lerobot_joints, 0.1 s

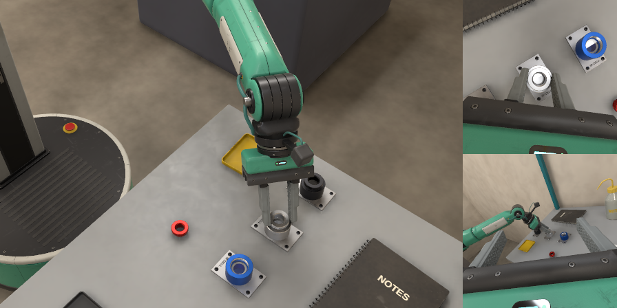R joints 18 40 17 123 -95 60 -5, 569 -324 318, 74 67 -7, 64 -73 -22, 110. L joints 74 6 -70 45 -112 61 -5, 849 1 47, 38 -32 -87, -65 -76 0, 35. Torso joints 623. Camera 1087 -477 845, -37 51 -77, 78 62 4
{"right_j1.pos": 17.6, "right_j2.pos": 39.8, "right_j3.pos": 16.8, "right_j4.pos": 123.4, "right_j5.pos": -95.1, "right_j6.pos": 60.5, "right_j7.pos": -5.3, "right_grip.pos": 100, "left_j1.pos": 74.2, "left_j2.pos": 5.8, "left_j3.pos": -70.2, "left_j4.pos": 44.9, "left_j5.pos": -111.7, "left_j6.pos": 61.4, "left_j7.pos": -4.8, "left_grip.pos": 32, "t1.pos": 623.3}

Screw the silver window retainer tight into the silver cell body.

{"right_j1.pos": 17.6, "right_j2.pos": 39.8, "right_j3.pos": 16.7, "right_j4.pos": 123.4, "right_j5.pos": -95.1, "right_j6.pos": 60.5, "right_j7.pos": -5.3, "right_grip.pos": 100, "left_j1.pos": 74.9, "left_j2.pos": 3.2, "left_j3.pos": -67.0, "left_j4.pos": 36.1, "left_j5.pos": -102.5, "left_j6.pos": 64.1, "left_j7.pos": -31.0, "left_grip.pos": 27, "t1.pos": 623.2}
